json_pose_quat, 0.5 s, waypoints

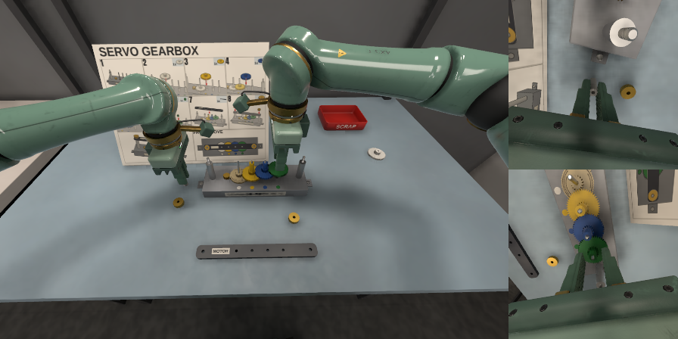R 515 -112 91, -1 0 -100, 99 -13 -1, 26. L 544 126 34, -1 0 -100, -99 12 1, 11. Base. Head -8 49. Camera 215 -11 414, 65 -9 -75, -14 -99 0
{"right": {"position": [0.515, -0.112, 0.091], "rotation": [0.004, -0.751, -0.661, 0.004], "gripper": 0.026}, "left": {"position": [0.544, 0.126, 0.034], "rotation": [0.003, 0.665, -0.747, -0.003], "gripper": 0.011}, "base": [0.000, 0.000, 0.000], "head": [-0.139, 0.854]}

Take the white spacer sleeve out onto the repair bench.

{"right": {"position": [0.514, -0.111, 0.087], "rotation": [-0.001, -0.748, -0.664, 0.000], "gripper": 0.000}, "left": {"position": [0.544, 0.125, 0.032], "gripper": 0.027}}
